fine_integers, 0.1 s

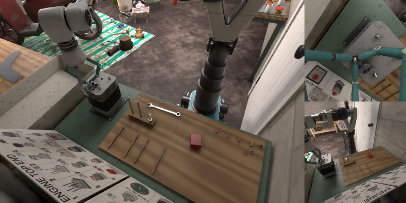R 464 -522 145, 1 0 -100, -2 100 0, 14, tips 0 -14 166, 12 6 167, -12 6 167. Base. Camera 846 -64 662, -57 -25 -78, -32 94 -7
46379,-52205,14528,-379,31339,32,1399,0,-1353,16554,1199,604,16721,-1161,635,16723,0,0,0

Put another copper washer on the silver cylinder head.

46384,-52192,14536,-379,31339,37,2241,0,-1679,16646,1577,857,16715,-1563,863,16715,9,-8,3
